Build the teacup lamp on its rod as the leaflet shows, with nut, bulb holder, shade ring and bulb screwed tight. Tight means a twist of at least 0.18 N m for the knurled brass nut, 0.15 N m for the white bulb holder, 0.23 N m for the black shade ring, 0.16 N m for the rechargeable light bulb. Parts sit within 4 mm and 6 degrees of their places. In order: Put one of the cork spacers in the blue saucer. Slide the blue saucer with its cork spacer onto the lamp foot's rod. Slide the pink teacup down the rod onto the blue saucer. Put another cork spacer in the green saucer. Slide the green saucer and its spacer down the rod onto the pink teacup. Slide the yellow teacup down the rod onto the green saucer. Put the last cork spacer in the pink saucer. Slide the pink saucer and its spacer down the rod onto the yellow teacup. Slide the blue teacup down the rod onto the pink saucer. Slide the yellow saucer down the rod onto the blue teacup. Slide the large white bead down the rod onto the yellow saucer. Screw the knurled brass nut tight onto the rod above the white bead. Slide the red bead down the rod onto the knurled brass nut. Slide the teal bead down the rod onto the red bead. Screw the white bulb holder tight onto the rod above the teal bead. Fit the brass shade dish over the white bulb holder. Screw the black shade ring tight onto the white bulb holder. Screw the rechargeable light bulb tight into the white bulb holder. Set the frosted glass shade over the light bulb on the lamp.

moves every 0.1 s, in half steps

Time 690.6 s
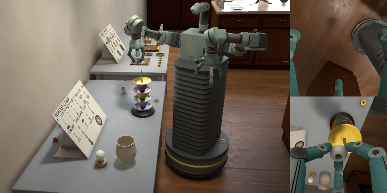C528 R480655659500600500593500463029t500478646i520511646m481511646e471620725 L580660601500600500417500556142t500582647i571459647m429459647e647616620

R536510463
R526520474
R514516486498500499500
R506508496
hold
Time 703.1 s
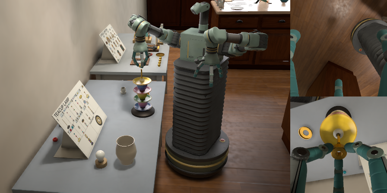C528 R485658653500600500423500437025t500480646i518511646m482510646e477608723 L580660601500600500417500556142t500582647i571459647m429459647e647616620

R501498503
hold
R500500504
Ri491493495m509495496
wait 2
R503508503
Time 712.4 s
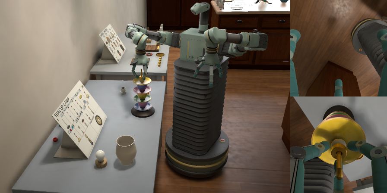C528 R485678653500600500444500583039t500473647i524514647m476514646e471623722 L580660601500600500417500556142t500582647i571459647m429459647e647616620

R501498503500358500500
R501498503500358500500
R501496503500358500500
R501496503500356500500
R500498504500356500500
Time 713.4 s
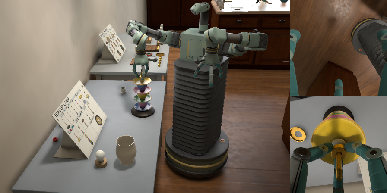C528 R485678653499600500429500429027t500479647i518511647m480510647e472618723 L580660602500600500417500556142t500582647i571459647m429459647e647616620

R501498503t500520489i476486484m525487484
Rt500522488i474484482m528486482
Rt500517491i479487487m522489487
Rt500516492
hold
Rm522489487
R501494503
R501492503
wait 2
R501492503500548500500t500520489i475484483m527487483
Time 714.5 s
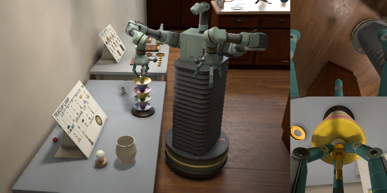C528 R485678653500600500430500429023t500481646i517510646m482509646e472618723 L580660601500600500417500556142t500582647i571459647m429459647e647616620

R501492503500594500500t500523487i472483480m530486480
R501492503500630500500t500524487i470483479m530484479
R502492501500642500500
R502492501500646500500e497518492
R501492503499646502500e495522491
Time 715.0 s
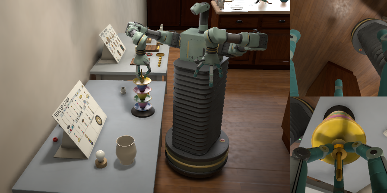C528 R485678653500600501400500505023t500482645i518509646m483510645e472620722 L580660602500600500417500556142t500582647i571459647m429459647e647616620

R501492503499646502500e496518494
R501492503499644502500
R501492503498644499500
R501492503498646499500
R500492504500646500500
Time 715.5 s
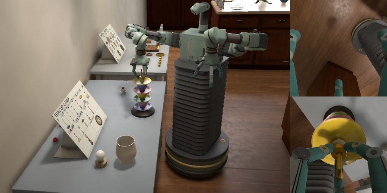C528 R485678653500600500467500594023t500482646i518509646m483510645e470624722 L580661601500600500417500556142t500582647i571459647m429459647e647616620

R500492504500646500500t500523487i469485478m528482479
R500492504500646500500
R502492505500646500500
R503492503500644500500
R503492503500644500500
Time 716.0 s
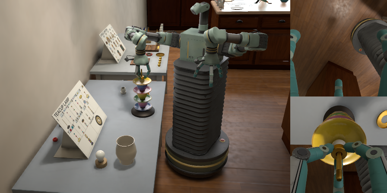C528 R485678653500600500567500574023t500481646i518509646m483510645e469627722 L580661601500600500417500556142t500582647i571459647m429459647e647616620

R503492503500644500500e499526487
R503492503500646500500
R503492503500646500500
R503492503500646500500
R503492503500644500500
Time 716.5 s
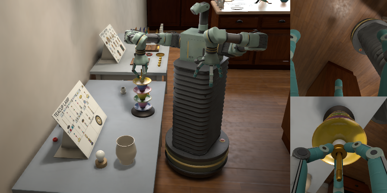C528 R485678653500600500597500477023t500481646i518509646m483510645e468632721 L580660601500600500417500556142t500582647i571459647m429459647e647616620

R504492501500644500500
R504492501500646500500
R504492501500646500500
R504492501500646500500
R504492501500636500500t500518491i475488486m523487486
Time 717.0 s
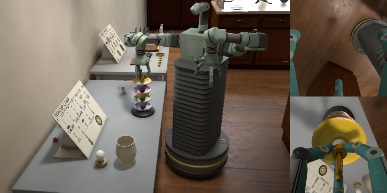C528 R485678653500600501526501403023t500481646i518509646m483510645e468637719 L580660602500600500417500556142t500582647i571459647m429459647e647616620

R502492501500596500500t500506497i491496496m508495496
R502492501500540500500t500499500i501500500m499500500
R502492501499470502500t500498500i502501500m498501500
R501494503499412502500t500498500i502502500m498502500
R501496503500376500500t500497500i503502500m497502500
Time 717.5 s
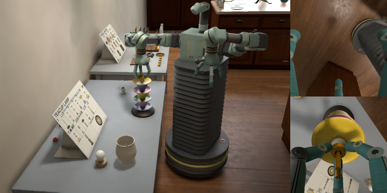C528 R485677653499600500527500404029t500477646i520511646m480511646e468637719 L580660602500600500417500556142t500582647i571459647m429459647e647616620

R501500503500362500500t500496500i503503500m497503500e502486501
R501500503501358498500t500496500i503502500
R501500503500356500500t500497500i502502500
R500498504500356500500
R501496503500356500500m499500500
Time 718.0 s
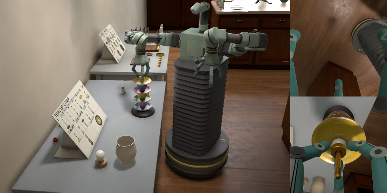C528 R485678653500600500597500476038t500473646i523513646m477514646e468633720 L580660601500600500417500556142t500582647i571459647m429459647e647616620

R501498503500356500500
R501498503500356500500
R501498503500356500500
R501496503500356500500
R501496503500356500500
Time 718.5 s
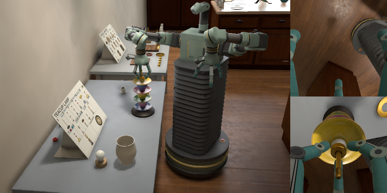C528 R485678653500600500568500573038t500473646i523513646m476513646e469627722 L580660601500600500417500556142t500582647i571459647m429459647e647616620

R501496503500356500500
R499498502500356500500
R499498502500356500500
R501498503500356500500
R501498503498356499500
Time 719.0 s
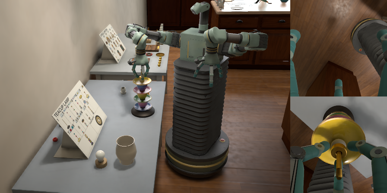C528 R485677653500600500469500595038t500473646i523513646m476513646e471623722 L580660601500600500417500556142t500582647i571459647m429459647e647616620

R501496503500356500500
R501498503500356500500
R501496503500356500500
R501498503500356500500
R501498503500356500500e504498495
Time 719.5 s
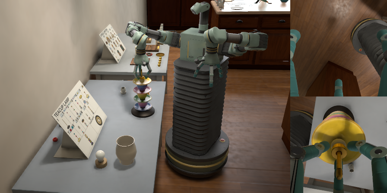C528 R485678653500600500402500519038t500473646i523513646m476513646e472620723 L580660601500600500417500556142t500582647i571459647m429459647e647616620

R501498503500356500500
R501498503500356500500
R499496502500362500500t500504500i497498500m503499500
R501496503500394500500t500511500i490495500m510495500
R501498503500432500500t500508500i493496500m507496500
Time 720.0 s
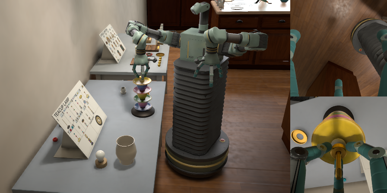C528 R485677653500600500427500431028t500479647i519511647m481511647e472618723 L580660602500600500417500556142t500582647i571459647m429459647e647616620

R501498503500466500500t500506498i491495497m508495497
Rt500514492i482489489m519489488
Rt500523486i472483479m530484479
Rt500522488i474485482m528485481
Rt500516492i481489488m522489488
hold
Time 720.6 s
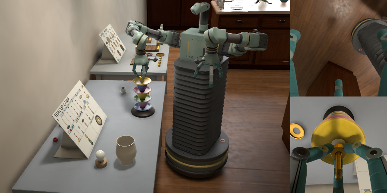C528 R485678653500600500434500425023t500481645i517510645m482510646e472618723 L580660602500600500417500556142t500582647i571459647m429459647e647616620

R501496503500526500500
R501496503500572500500
R501496503500614500500
R501496503500636500500
R501496503500644500500i478488486m522487486
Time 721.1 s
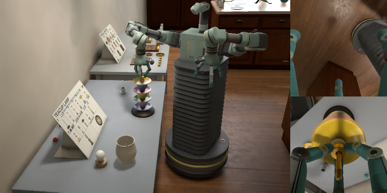C528 R485678653500600501402500479023t500481645i517509645m483511646e472619723 L580660601500600500417500556142t500582647i571459647m429459647e647616620

R501496503500646500500t500519490i475487484m525485484
R501496503500648500500t500521488i472485481m527484481
R501496503500648500500t500522487i471485479m529483479
R501496503500646500500
R501496503499646502500i471485480e495522496
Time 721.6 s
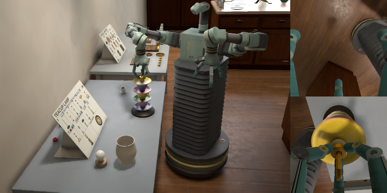C528 R485678653501600501428500569023t500481645i517509645m483511645e471621722 L580660601500600500417500556142t500582647i571459647m429459647e647616620

R501496503499646502500
R501496503500648500500
R501496503500648500500
R501496503500648500500
R503496503500646500500
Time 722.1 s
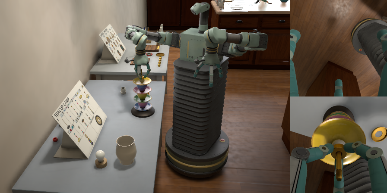C528 R485678653500600500538500593023t500481645i517509645m483511645e470625722 L580660601500600500417500556142t500582647i571459647m429459647e647616620

R503496503500646500500
R503496503500646500500
R503496503500646500500
R503496503500646500500
R503496503499646502500e499528487
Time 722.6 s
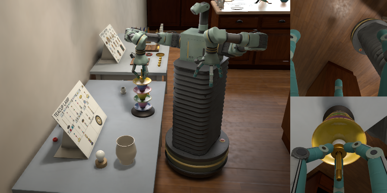C528 R485678653500600500599500510023t500481645i517509645m483510645e469629721 L580660602500600500417500556142t500582647i571459647m429459647e647616620

R502496501500648500500t500522488i470486480m528482480
R502496501500648500500
R502496501500648500500
R502496501500646500500
R502496501500646500500
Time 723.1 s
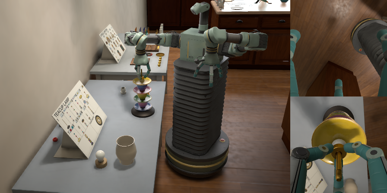C528 R485678653500600500556500417023t500481645i517509645m483510645e468635720 L580660602500600500417500556142t500582647i571459647m429459647e647616620

R502496501500646500500
R502496501500620500500t500512495i484492492m516491492
R502496501500572500500t500501500i499500500m501500500
R501496503500504500500t500499500i501501500m499501500
R501496503500438500500t500498500i502502500m498501500
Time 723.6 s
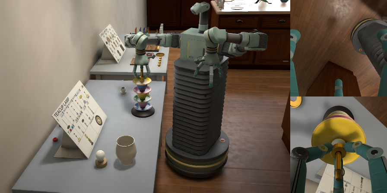C528 R485678653500600500498500400026t500479646i519510646m481511646e468639719 L580660602500600500417500556142t500582647i571459647m429459647e647616620

R499498502500392500500t500497499i503502499m498501499
R501498503500366500500
R501498503500358500500i502501500m498501500
R501498503500354500500t500498501i502501501m498501501e504482501
R501498503500354500500t500498501i502501501m498502501
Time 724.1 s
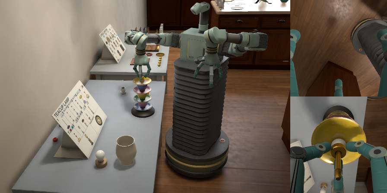C528 R485678653500600500585500447034t500475646i522512646m478512646e468633720 L580660602500600500417500556142t500582647i571459647m429459647e647616620

R501498503500354500500t500497501i502502501m498502501
R501496503500356500500
R501496503498356499500
R501498503498354499500
R501498503500354500500i501500500
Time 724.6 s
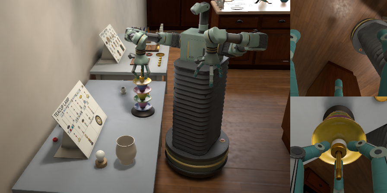C528 R485678653500600500587500549038t500473646i523514646m477514646e469629721 L580660602500600500417500556142t500582647i571459647m429459647e647616620

R501498503500354500500
R501496503500354500500
R499498502500354500500
R499496502500354500500
R501498503500356500500
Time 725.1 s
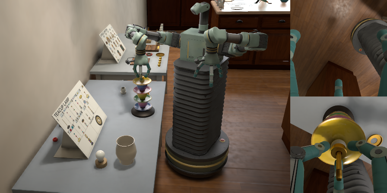C528 R485678653500600501498499600038t500473646i524514646m477514646e470624722 L580660601500600500417500556142t500582647i571459647m429459647e647616620

R501496503498356499500
R501498503498354499500
R501498503500354500500
R501498503500354500500
R501496503500354500500
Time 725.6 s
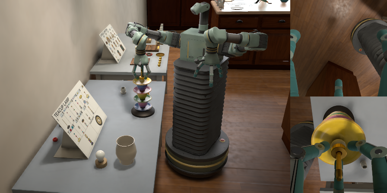C528 R485678653500600500416500555038t500473646i524514646m477514646e472621722 L580660602500600500417500556142t500582647i571459647m429459647e647616620

R500498504500354500500
R499496502500354500500
R501498503500354500500
R501498503500356500500
R501498503500376500500t500508500i493496500m507496500
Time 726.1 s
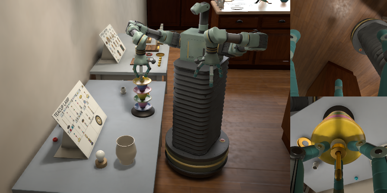C528 R485678653500600500417500444038t500473646i524514646m477514647e472618723 L580660601500600500417500556142t500582647i571459647m429459647e647616620

R501498503500412500500t500504500i497499499m503498499
R501496503500450500500t500510496i487492494m514492494
R501496503500478500500t500504500i496498500m504497500
R501496503500492500500t500499500i502501501m499500500
R501496503t500509497i490494496m512494495
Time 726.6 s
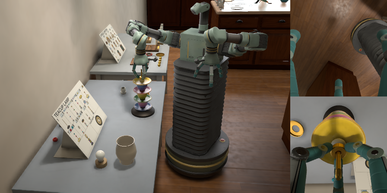C528 R485678653500600500438500421028t500478646i519511646m481511646e473617723 L580660601500600500417500556142t500582647i571459647m429459647e647616620

Rt500519490i478487486m524487485
Rt500521489i475485483m527485482
Ri476486484
hold
R501496503500524500500t500521489i475486484m526485482
R501496503500568500500i475485483m527484482
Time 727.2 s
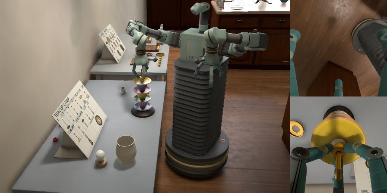C528 R485678653500600501438500422023t500480645i517510645m483510645e473617723 L580660601500600500417500556142t500582647i571459647m429459647e647616620

R501496503500610500500t500521488i474485482m527484481e496518494
R501496503498632499500m527483481
R501496503497640501500
R501496503499640502500t500522488i472485481m528482480
R501496503500642500500
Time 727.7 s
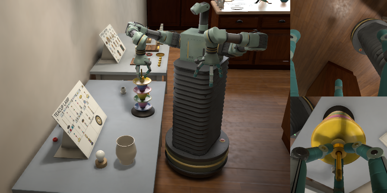C528 R485678653500600500400500492023t500481645i517509645m483511645e472620723 L580660602500600500417500556142t500582647i571459647m429459647e647616620

R501496503500642500500
R501496503500642500500
R501496503500642500500
R501496503500640500500
R501496503499638502500
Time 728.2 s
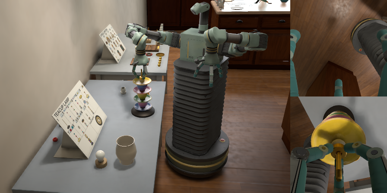C528 R485678653500600500452500588023t500481645i517509645m483511645e471623722 L580660601500600500417500556142t500582647i571459647m429459647e647616620

R501496503499630502500
R501496503499618502500
R501496503500604500500
R501496503500590500500
R501496503500578500500i471487481m526481480
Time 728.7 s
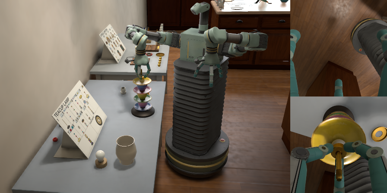C528 R485678653500600500534500594023t500481645i518508645m484511645e470625722 L580660601500600500417500556142t500582647i571459647m429459647e647616620

R501496503500568500500
R501496503500560500500i469488480m525480480
R501496503500552500500
R501496503500542500500
R500496504500530500500
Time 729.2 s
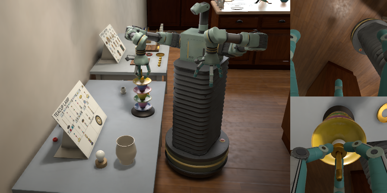C528 R485678653500600500570500571023t500481645i519508645m484511645e470627722 L580660601500600500417500556142t500582647i571459647m429459647e647616620

R500496504500520500500
R500496504500516500500i469489480m525480480e499514491
R501496503500516500500
R501496503500516500500
R500496504500514500500i468490480m525479480
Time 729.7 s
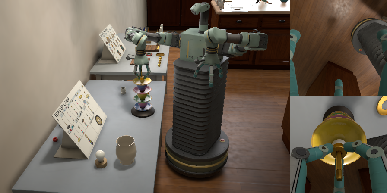C528 R485678653500600500579500561023t500481645i519508645m484511645e469628721 L580660601500600500417500556142t500582647i571459647m429459647e647616620

R501496503500514500500
R501498503500496500500
hold
hold
hold
